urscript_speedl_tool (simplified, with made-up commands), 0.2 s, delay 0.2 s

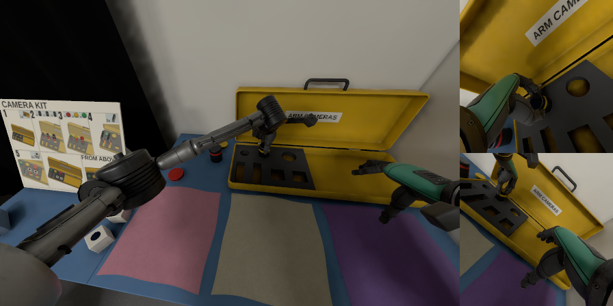R 331 338 203, -2 98 21, -2 -21 98, 96, tips 15 -12 123, 21 106 124, 4 106 125, -13 107 122, -28 104 102. L 120 379 431, -1 100 0, -13 0 -99, 33, tips 15 -23 124, 24 -69 125, 6 -71 125, -10 -43 56, -22 -42 51. Base. Head 8 30. Camera 1206, -2 69 73, 100 3 0

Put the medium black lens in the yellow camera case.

right: speedl(in_tool([0.000, 0.000, 0.000, 0.00, 0.00, 0.00]), a=5)
right: rq_move(0)
right: set_thumb([0.000, 0.000, 0.000])
right: set_index([0.000, 0.000, 0.000])
right: set_middle([0.000, 0.000, 0.000])
right: set_ring([0.000, 0.000, 0.000])
right: set_little([0.000, 0.000, 0.000])
left: speedl(in_tool([0.002, 0.002, 0.030, 0.00, 0.00, 0.00]), a=5)
left: rq_move(208)
left: set_thumb([0.000, 0.000, 0.000])
left: set_index([0.000, 0.000, 0.000])
left: set_middle([0.000, 0.000, 0.000])
left: set_ring([0.000, 0.000, 0.000])
left: set_little([0.000, 0.000, 0.000])
set_base([0.000, 0.000, 0.00])
set_head([0.00, 0.00])
